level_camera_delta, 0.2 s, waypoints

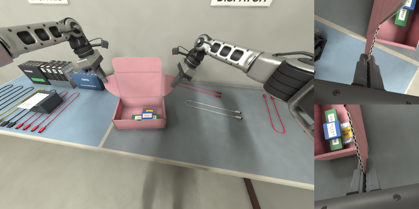R 84 326 470, -49 87 -2, -3 1 100, 2. L -248 291 461, 28 96 0, 3 -1 -100, 2. Base. Head 0 45. Camera 482, 0 71 71, 100 0 0

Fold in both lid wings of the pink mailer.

R500501499500501500498 L500501499500499500498 B500500500
